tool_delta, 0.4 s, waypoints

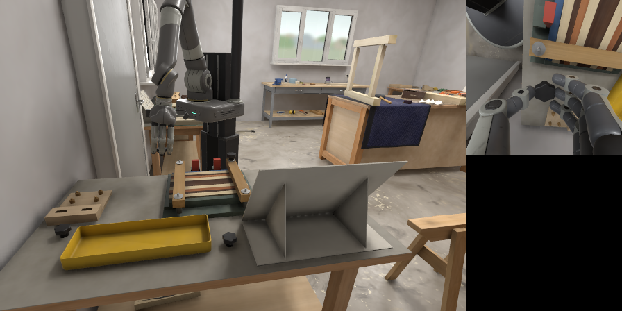R -286 349 933, -12 99 -7, 28 -3 -96, 34, tips 0 -29 176, 30 23 177, 0 29 179, -30 23 177. Base. Camera 1353, 1 37 93, 100 -3 0

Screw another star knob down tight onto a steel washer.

R529505486500501501485t500505499i500499500m500493498r500499500
